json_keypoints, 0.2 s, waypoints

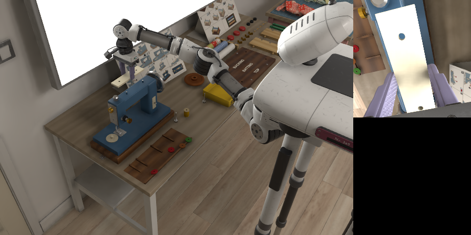R 908 23 324, -1 0 -100, 100 0 -1, 44. Base. Camera -81 960 1266, 45 -59 -66, -79 -61 0
{"arm": {"points": [909.2, 22.4, 443.9, 876.5, 22.8, 324.1, 940.0, 22.9, 323.6]}, "base": [0.0, 0.0, 0.000]}

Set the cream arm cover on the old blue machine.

{"arm": {"points": [930.2, 20.8, 428.7, 901.6, 20.5, 308.7, 959.3, 20.9, 308.8]}, "base": [0.0, 0.2, 0.000]}
